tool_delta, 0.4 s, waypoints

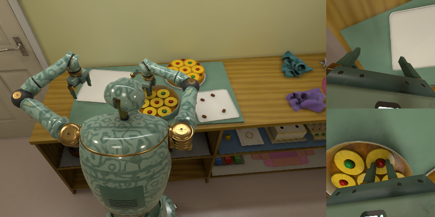R -104 1036 1063, 2 100 -1, 27 1 96, 28. L -477 911 960, -1 100 0, 48 0 88, 110. Base. Camera 1078, -1 75 67, 100 2 0

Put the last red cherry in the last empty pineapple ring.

R499500491 L500500500500500500500 B500500500
